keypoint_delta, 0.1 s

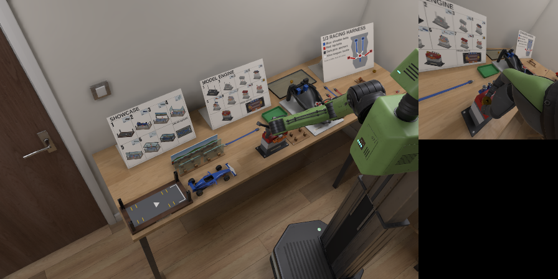R 301 1302 1114, -18 98 8, 42 0 91, 8, tips 15 31 124, 15 65 125, 7 44 64, -10 42 56. Base. Camera 1447, 0 77 64, 100 0 0

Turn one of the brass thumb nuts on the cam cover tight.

R501500500503500509497499493t501505499i501491498m500501499r500502500 B500500500
